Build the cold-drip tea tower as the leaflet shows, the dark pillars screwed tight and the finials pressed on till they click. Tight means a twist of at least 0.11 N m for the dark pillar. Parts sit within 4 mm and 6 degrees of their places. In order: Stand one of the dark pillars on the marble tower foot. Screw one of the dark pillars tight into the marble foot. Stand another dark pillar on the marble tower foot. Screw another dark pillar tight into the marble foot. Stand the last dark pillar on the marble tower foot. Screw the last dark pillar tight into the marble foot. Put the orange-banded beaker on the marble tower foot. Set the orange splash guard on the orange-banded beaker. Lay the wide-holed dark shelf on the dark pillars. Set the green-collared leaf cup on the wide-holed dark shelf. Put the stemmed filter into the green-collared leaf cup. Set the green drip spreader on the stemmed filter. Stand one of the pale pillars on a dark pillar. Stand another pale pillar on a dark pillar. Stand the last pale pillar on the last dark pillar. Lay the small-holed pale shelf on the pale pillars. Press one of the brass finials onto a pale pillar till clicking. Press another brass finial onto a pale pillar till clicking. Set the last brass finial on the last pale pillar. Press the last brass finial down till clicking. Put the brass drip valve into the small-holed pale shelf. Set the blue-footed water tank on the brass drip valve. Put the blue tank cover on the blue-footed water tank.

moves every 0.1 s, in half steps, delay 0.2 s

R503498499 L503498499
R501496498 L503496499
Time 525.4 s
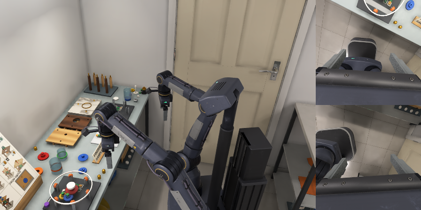C534 R512735578500600500488500599110e565680520 L452716469500600500488500599110e514690432

R501490498e500492500 L503490499e500490500
R502480496e501482498 L502482496e501480498
R504472497e501472498 L502472496e501470498
R503464499e500464500 L501464498e501462498
R503456499e500456500 L503456499e500456500
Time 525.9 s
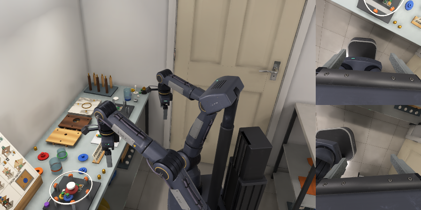C534 R512732578500600500488500599110e565678520 L453713469500600500488500599110e513688433

R501446498e500454500 L503448499e498456504
R502440496e500456500 L504440497e502456505
R503444499e500456500 L501444498e503454504
R503452499e500454500 L501450498e500454500
R501454498e500454500 L501452498e499454497
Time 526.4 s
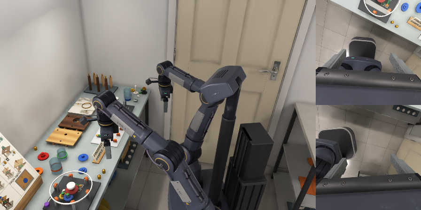C534 R512719578500600500488500599110e565667520 L453700469500600500488500599110e513678433

R502452496e500454500 L502452496e501454498
R504452497e500456500 L504452497e501454498
R503452499e500454500 L503452499e500454500
R503454499e500454500 L501452498e500454500
R501452498e500454500 L501452498e500454500
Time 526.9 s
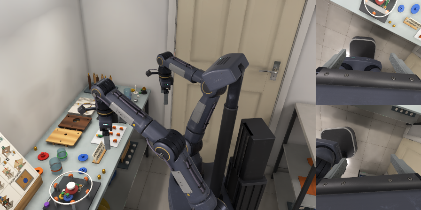C534 R512707578500600500488500599110e565654520 L453688469500600500488500599110e513665433

R502450496e500454500 L503450499e501454498
R502452496e498454499 L504452497e501454498
R504448497e498454499 L502448496e503454499
R503448499e500454500 L502448496e502454501
R503452499e500454500 L503450499e500454500
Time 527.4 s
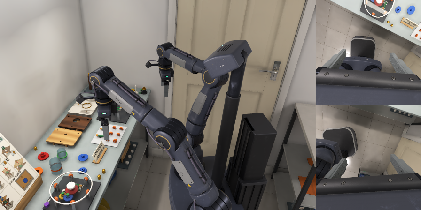C534 R512695578500600500488500599110e565642520 L453675469500600500488500599110e513653433

R503452499e500454500 L503450499e500454500
R502452496e500454500 L501454498e498454499
R502454496e500456500 L501454498e499456497
R501452498e500454500 L502450496e501454498
R503450499e500454500 L504448497e503452499
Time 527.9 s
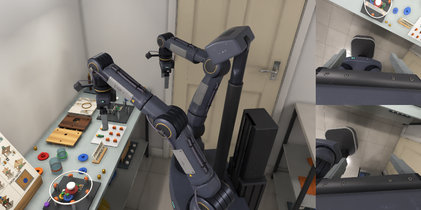C534 R512682578500600500488500599110e565630520 L452663469500600500488500599110e513640433

R504450497e498454499 L504450497e501452498
R504452497e499454497 L503454499e498454499
R502456496e501454498 L501456498e499454497
R503464499e500456500 L503464499e503452495
R504474497e500468500 L504474497e505464496
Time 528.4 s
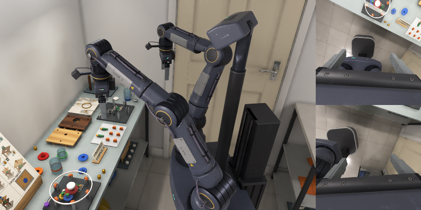C534 R512670578500600500488500599110e565617520 L452650469500600500488500599110e513628433

R504482497e500482500 L504482497e503480499
Le500496500
hold
hold
hold
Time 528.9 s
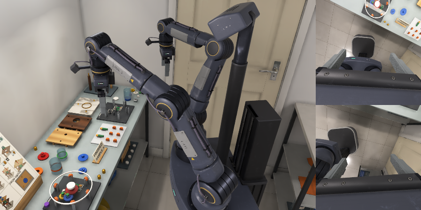C534 R512666578500600500488500599110e565610520 L452646469500600500488500599110e514620432

L513498484
L523498469500500500460
L536496447502500501460
L544496435500500500460
L540496440500500500460
L528498458500500500460
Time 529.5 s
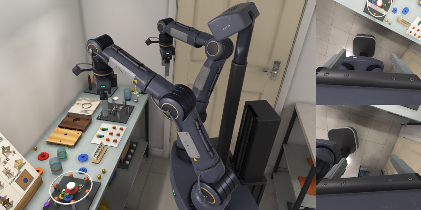C534 R512665578500600500488500599110e565610520 L456646463500600500488500599105e519616426

L515498479500500500464
L506498492
hold
hold
hold
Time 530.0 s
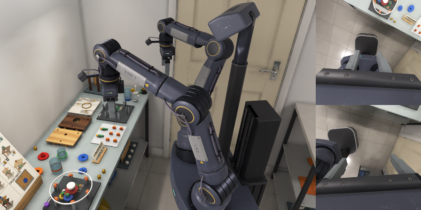C534 R512665578500600500488500599110e565610520 L462646454500600500488500599040e527612418

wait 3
L504498497
L506496496
hold
L504498497
hold
B500500499
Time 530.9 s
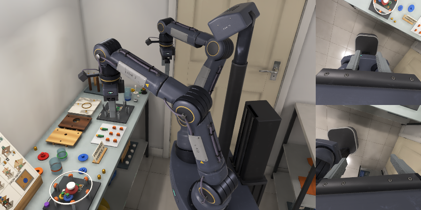C534 R512665578500600500488500599110e565610520 L463645454500600500488500599040e527612417

B501496492
B504490479
B507482463
B509476448
B510471438
B511467431
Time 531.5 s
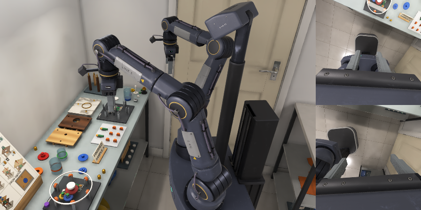C534 R519665586500600500495500600110e566610524 L460645466500600500495500600040e523612423

B511465427
B511466428
B510468431
B510471438
B508475448
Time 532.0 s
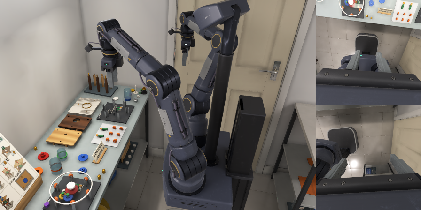C534 R543665611500600500521500598110e574610538 L456646510500600500521500598040e507612451

B506482463
B504490477
L501498494 B503496489
B504496487
B509492475
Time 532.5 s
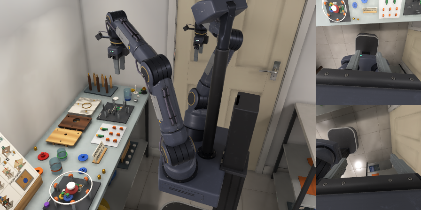C534 R561666622500600499535501594110e581610546 L460645535500600500535500594040e500612471

B515486458
B520481445
B523478436
B525476429
B525475427
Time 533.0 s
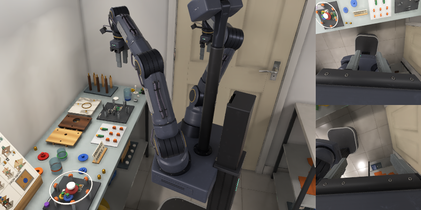C534 R571665627500600500545500589110e583610550 L461645551500600500545500589040e494612485

B525475428
B524476431
B521479439
B516484452
B512488464
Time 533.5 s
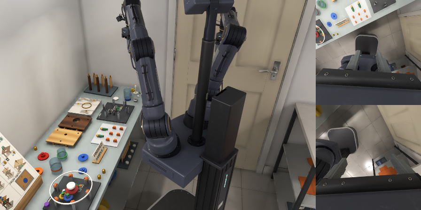C534 R599665636500600500568500573110e588610558 L472646595500600500568500573040e486612518

B507494481
B504498490
B506498486
B512495472
B519492456
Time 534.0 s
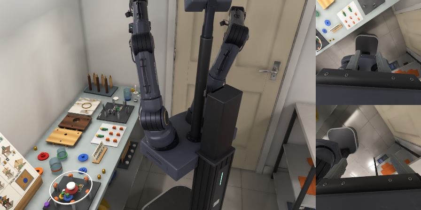C534 R609665637500600500575500567110e591610560 L479645607500600500575500567040e486612533

B525490443
B528488435
B531487428
B531486426
B531486426
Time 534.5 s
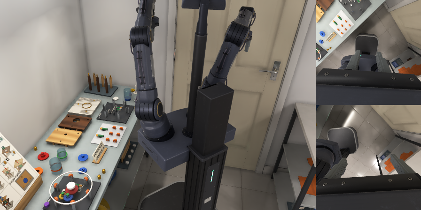C534 R624665635500600500586500552110e592610563 L491646630500600500586500551040e483612553

B529487431
B525490441
B520492452
B514494467
B507497483
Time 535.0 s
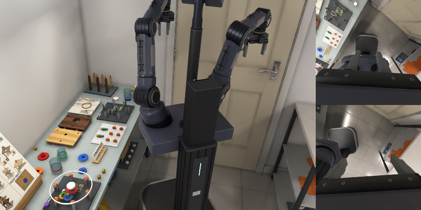C534 R643665629500600500596500529110e595610567 L512646657500600500596500529040e487612584

B504500490
B507503485
B516505470
B524507454
B530509442
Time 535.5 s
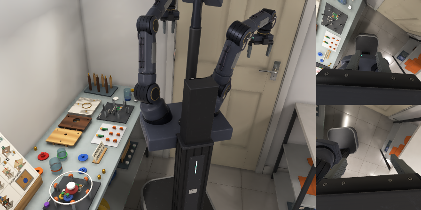C534 R647665625500600500598500522110e595610567 L519645662500600500598500522040e489612593

B534510434
B537510428
B538510425
B536510428
B533509435
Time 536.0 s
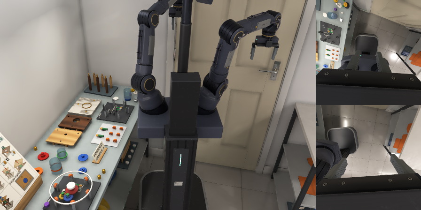C534 R651665616500600500600500499110e588610571 L534645681500600500600500499040e489612619

B529508443
B522507457
B515505470
R497498496 B507502486
hold
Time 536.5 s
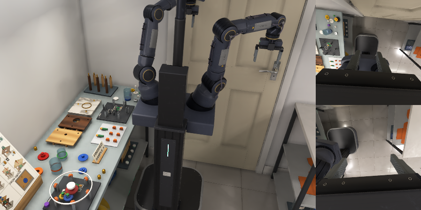C534 R652665607500600500598500479110e581610575 L552646694500600500598500479040e496612644

hold
hold
hold
L481510502500492500500
L460520504500482500500
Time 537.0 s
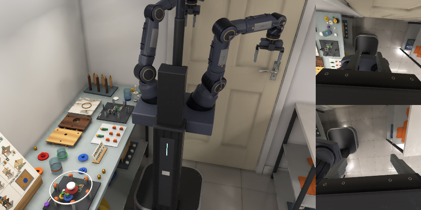C534 R652665605500600500597500478110e580610576 L553645694500600500597500478040e497612646

L431536507500468500500
L412548513500458500500
R496498498 L401556514500454500500
L400556516500452500500
L400558516500450500500
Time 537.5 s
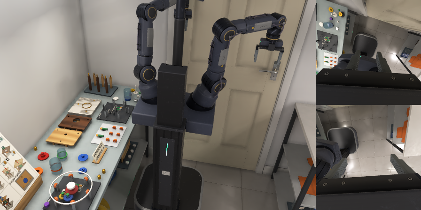C534 R652665606500600500597500478110e580610576 L541653697500600500600500498040e486610643

L400558516500450500500
L401556514500452500500
L398558515500452500500
L400556516500452500500
L400558516500450500500
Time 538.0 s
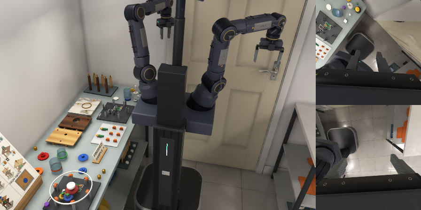C534 R652665606500600500597500478110e580610576 L512670701500600500589500546040e470609637

L398558515502450501500
L402556515502452501500
L400558516500452500500
L400558516500452500500
L400558516499450502500
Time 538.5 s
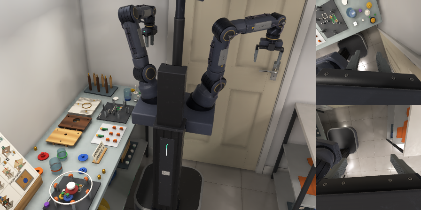C534 R652665606500600500597500478110e580610576 L486685706501600500560500580040e462611633

L401558514499450502500
L402558515502452501500
L401558517502452501500
L401558517500452500500
L401558517500452500500e524514564
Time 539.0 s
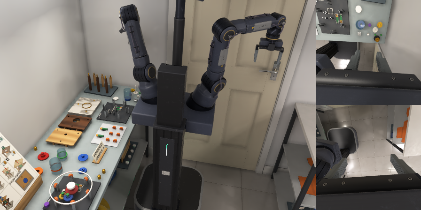C534 R652665606500600500597500478110e580610576 L460701710501600500520500598040e463611638

L400558516502450501500
L400558516501450503500
L402556515502452501500
L401558514500452500500
L400558516500452500500
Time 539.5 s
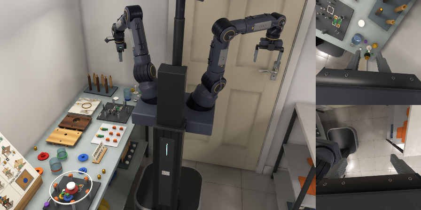C534 R652665606500600500597500478110e580610576 L434717715500600499475501597040e467616655

L402558515502452501500
L400558516501450503500
L402556515501452503500
L406556517502452501500
L410554514502454501500
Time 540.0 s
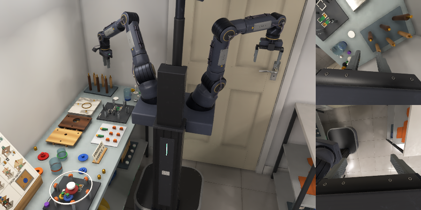C534 R652665606500600500597500478110e580610576 L408732719500600499436501577040e460631675

L427544512500464500500
L452528507500476500500
L478510504502488501500
hold
hold
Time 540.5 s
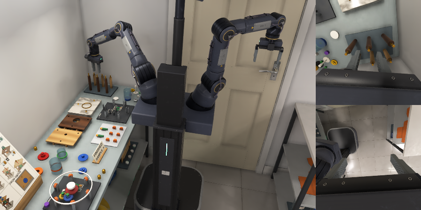C534 R652665606500600500597500478110e580610576 L389744722501600499415501552040e448649685

hold
L501498498
hold
L504498497
hold
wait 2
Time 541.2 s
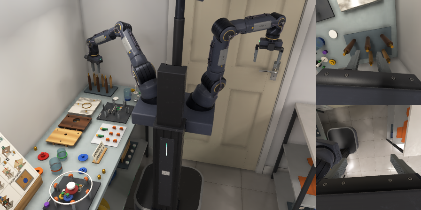C534 R652665606500600500597500478110e580610576 L389744722500600500415500552040e448649685

L502512496
L504528497
L504546497
L501558498
L501566498
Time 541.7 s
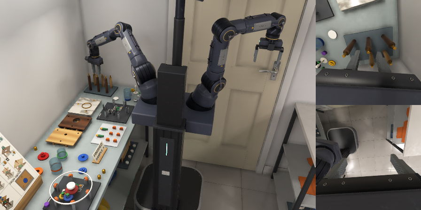C534 R652665606500600500597500478110e580610576 L390748722500600500415500552040e447651686

L499564497
L501552498
L501536498
L501518498
hold
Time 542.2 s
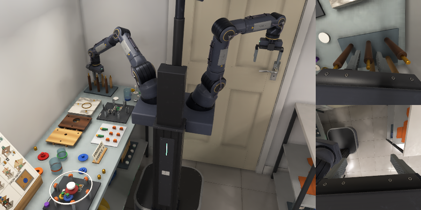C534 R652665606500600500597500478110e580610576 L389763722500600500415500552040e445660689

hold
L501496498502500501460
hold
hold
hold
